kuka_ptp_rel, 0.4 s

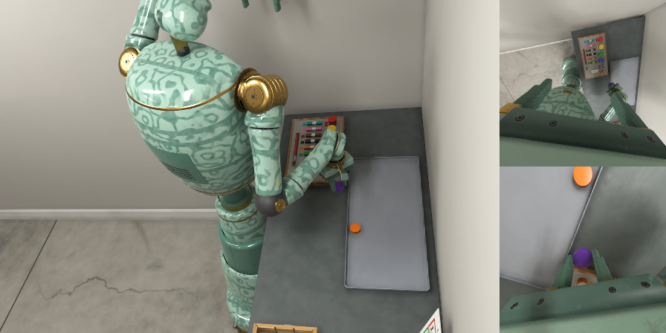R joints -32 7 17 124 53 -114 148, 164 -346 90, 0 0 -100, -86 51 0, 34. L joints 135 2 -95 78 -87 118 -143, 345 -47 637, 0 0 -100, 0 -100 0, 110. Torso joints 521. Base. Camera -741 -918 1390, 48 51 -72, 53 -82 -23

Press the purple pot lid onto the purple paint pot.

R: PTP_REL {A1 14.31, A2 -0.56, A3 -13.32, A4 -7.87, A5 -3.63, A6 -6.70, A7 -1.02}
R: GRIP(22.5)
L: PTP_REL {A1 -0.08, A2 0.02, A3 0.02, A4 0.13, A5 -0.01, A6 -0.11, A7 0.15}
